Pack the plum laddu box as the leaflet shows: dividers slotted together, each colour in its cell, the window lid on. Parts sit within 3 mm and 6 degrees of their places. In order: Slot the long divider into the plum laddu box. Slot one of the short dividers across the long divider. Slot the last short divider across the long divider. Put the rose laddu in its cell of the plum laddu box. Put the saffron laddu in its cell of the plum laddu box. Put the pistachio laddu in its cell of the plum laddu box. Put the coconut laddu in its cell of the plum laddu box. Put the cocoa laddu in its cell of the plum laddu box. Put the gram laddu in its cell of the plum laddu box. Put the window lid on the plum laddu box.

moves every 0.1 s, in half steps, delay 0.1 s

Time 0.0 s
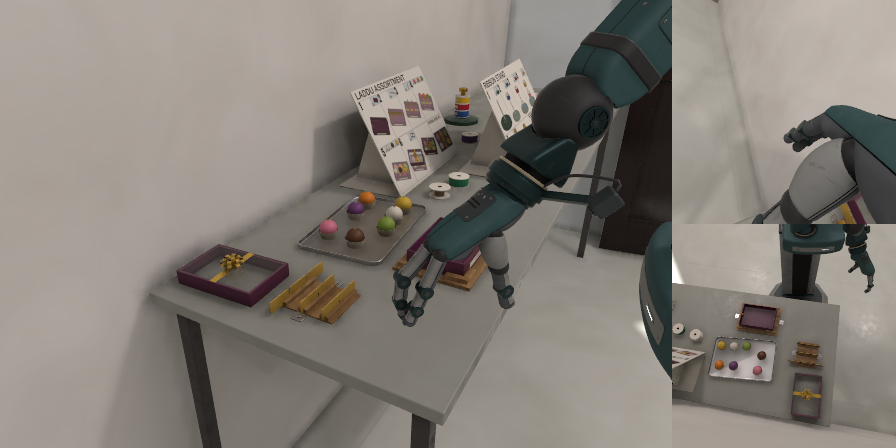C526 R533588371500600499402500480096t515488623i521606624m504606625e625477395

hold
Rm500498500
Ri498500500m500481499
Ri496500500m500456485
Ri495500500m501445462
Rm502459456
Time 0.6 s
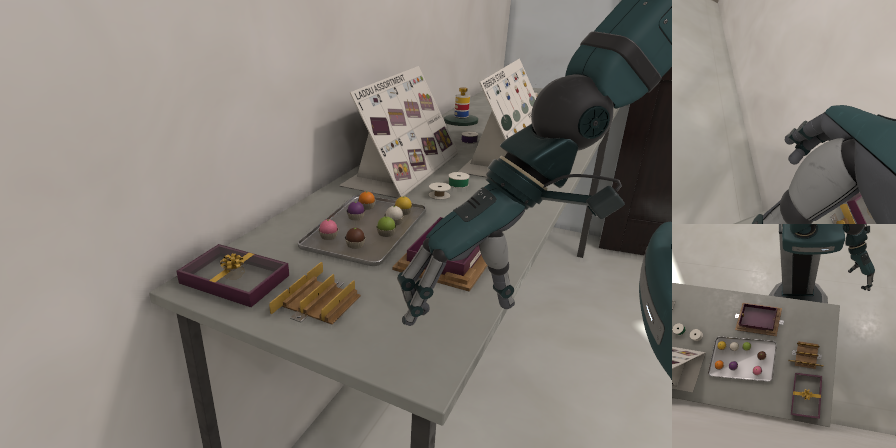C526 R533588371500600499402500480086t515488623i518605624m504572617e625477395

Ri498500500m502482469
Rm501496487
Rm500499494
Rt500501500i499499500m500500495
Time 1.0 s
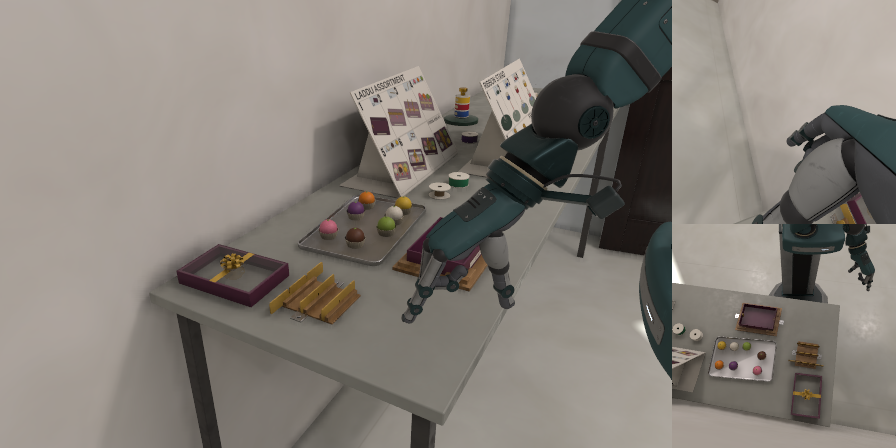C526 R533588371500600499402500480072t515488623i516605624m506544579e625477395

R499500508500504500500t500511501i499489501
R498500523498508499500t500514501
R498500535497512501500t500515501i500486501
R496500541497514501500t500513500i501487500
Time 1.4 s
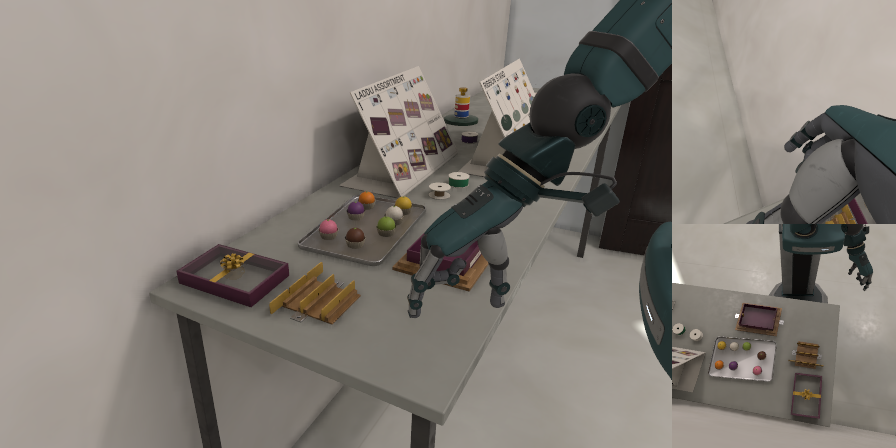C526 R532588374500600498401500484055t515499624i515595625m506544574e625477395

R496500541497514501500t500513500i501487500
R496500541497514501500t500513500i500488500
R497500544497514501500t500512500i500488500
R497500544498516499500t500510500i500488500
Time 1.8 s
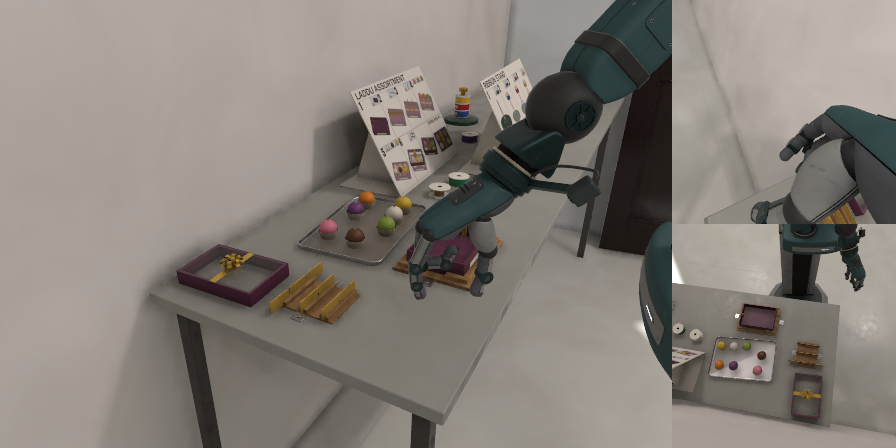C526 R532588382499600497400499495031t515515624i515578625m506544574e626477395

R497500544498516499500t500508500i500489500
R496500543499514502500t500509500i500495500
R497500544499514502500t500503500i500496500
R497500544499514502500t500504500
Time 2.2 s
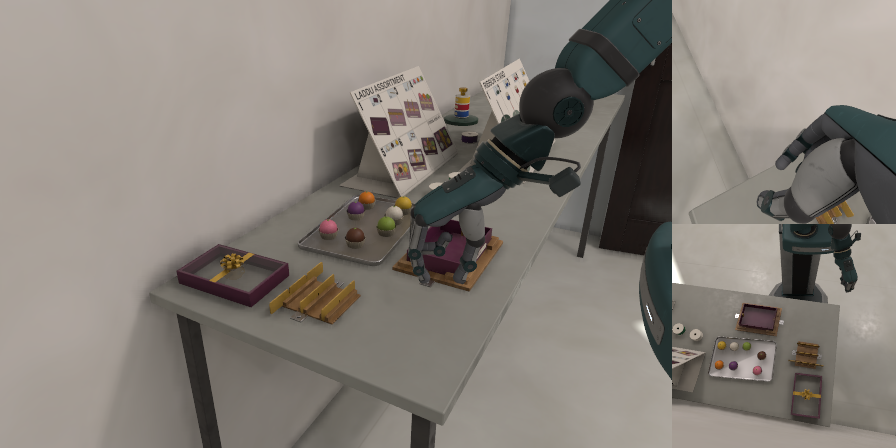C526 R531588389498600495400498505016t515524625i516567625m506544574e626477395

R497500544499514502500t500502499i500495499
R497500544497516501500t501510497i501489497m500500498
R496500541497514501500t500504499i500497499m500500499
R497500539499512502500t500507499i500495499m500500498
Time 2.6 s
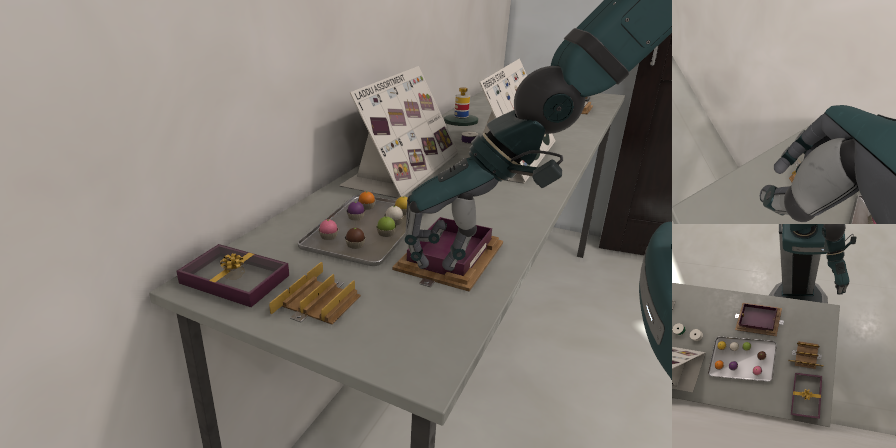C526 R530588398496600494401498517005t516532623i516559624m506544573e626477395

R498500529500508500500t499496502i499506502m500500502
R501500515500504500500
Rm500500502
hold
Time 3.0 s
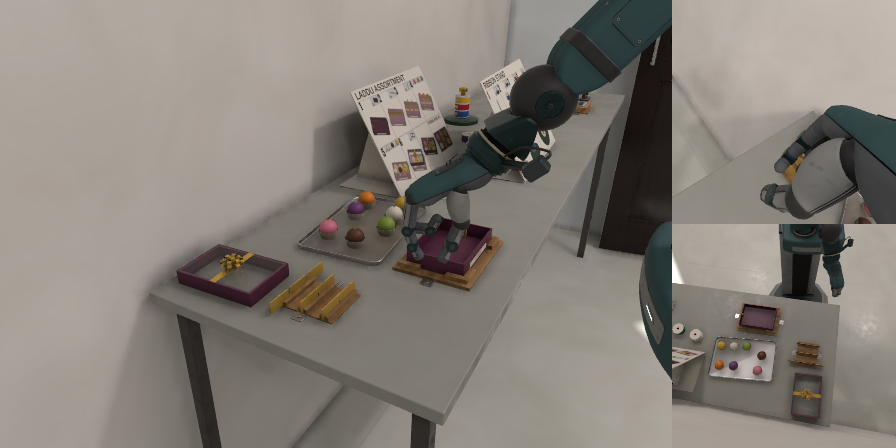C526 R530588403496600494402497522009t515530624i515564625m506544574e625477395

Rt500499500
B501500504
B503500513
B507500527
R498500499 B510500541
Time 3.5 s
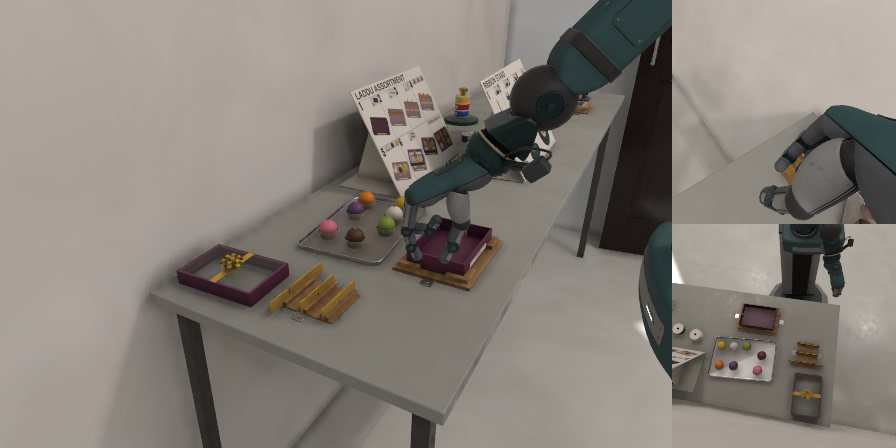C526 R530588402496600494402497520010t515529625i515565626m506544575e625477395

B513501553
B516501563
R501500498 B518501570
B519501575
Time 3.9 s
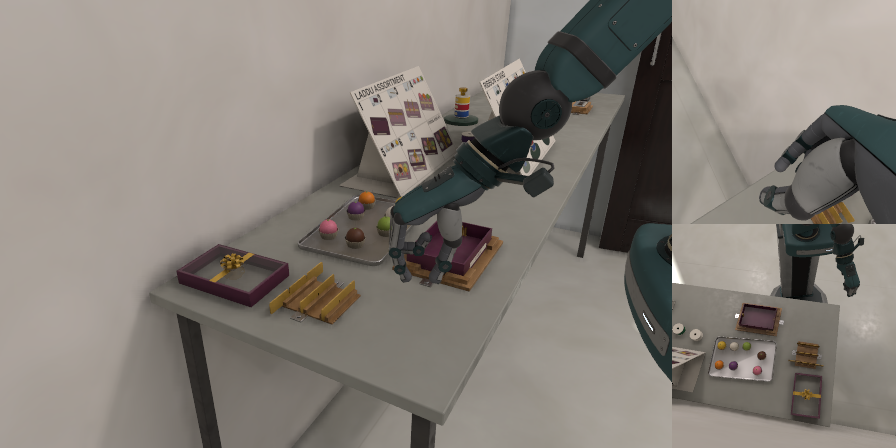C526 R524588387497600493400497506010t515529625i515565626m506544575e619477394

B520501578
B520501577
B519501574
B517501569
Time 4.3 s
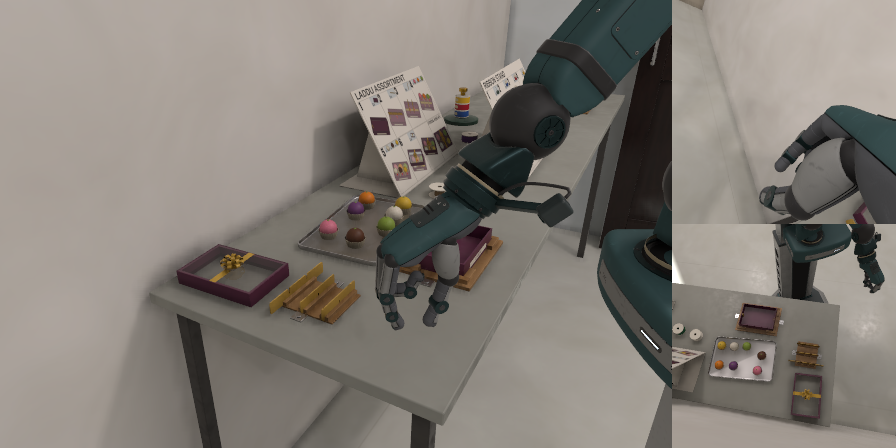C526 R519588364498600493401497484010t515529625i515565626m506544575e611477392

B515501561
B512501550
B510501538
B506500524
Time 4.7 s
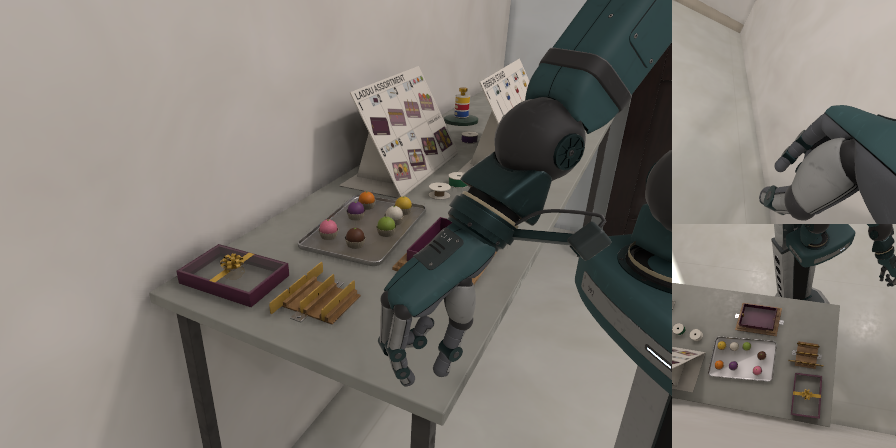C526 R520588345500600493406497466010t515529625i515565626m506544575e604477389

R499498502 B503500510
hold
hold
hold
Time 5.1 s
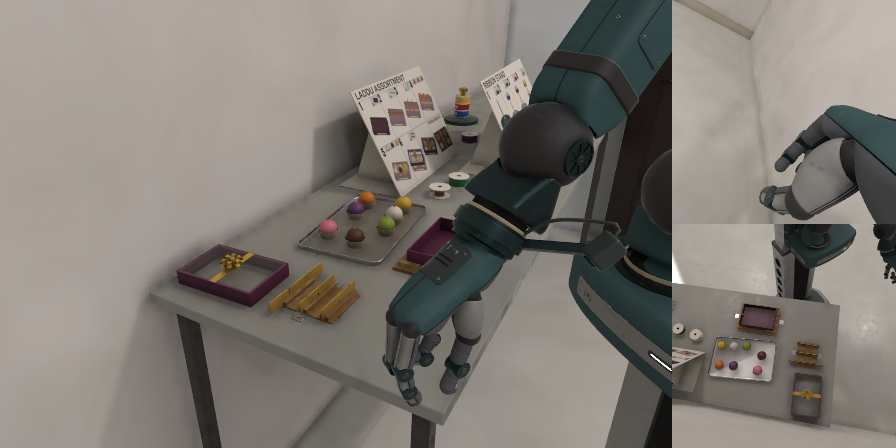C526 R520587340500600493408497462010t515529625i515565626m506544575e603477388

hold
R489504519500508500500
R475510542500516500500
R460518566500524500500
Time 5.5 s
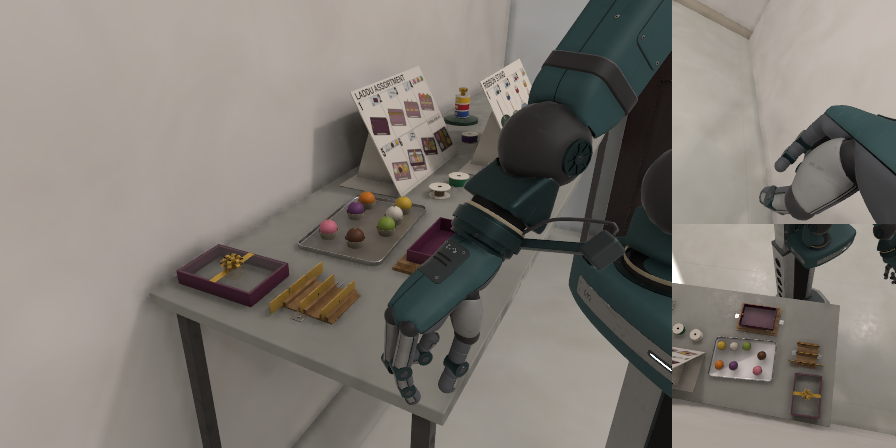C526 R519588341500600492407497464010t515529625i515565626m506544575e603477388

R449522584500530500500
R441524596499532502500
R439526602499532502500
R441526602499532502500
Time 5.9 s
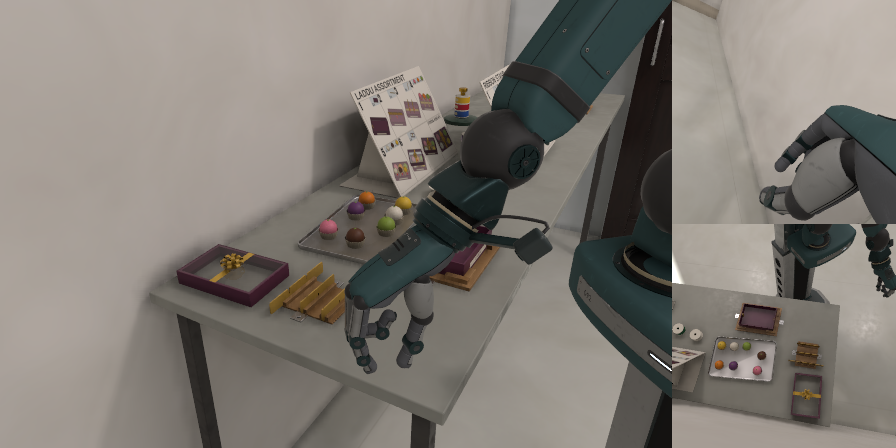C526 R510592357498600491402497483011t515529625i515565626m506544575e596477386

R443524603499532502500
R445526608499530502500
R449526609499530502500
R455528611500530500500
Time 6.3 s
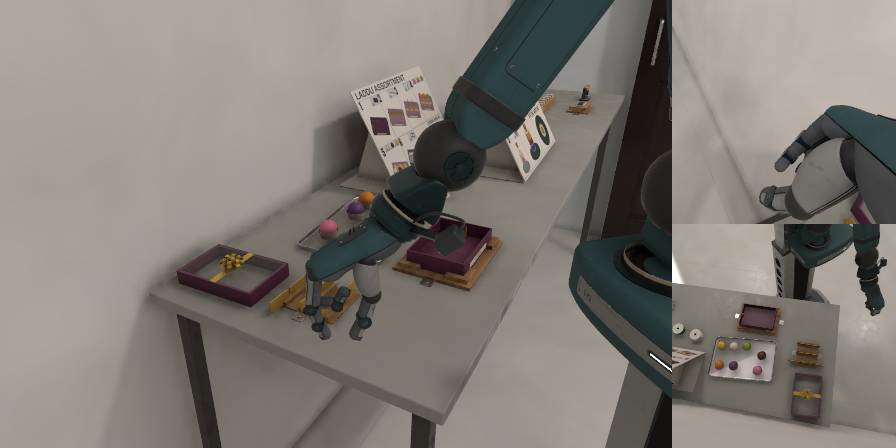C526 R498597376496599491400496505011t515529625i515565626m506544575e585479387

R456526614499528502500
R460528615501528503500
R466528615499528502500
R470528615499526502500
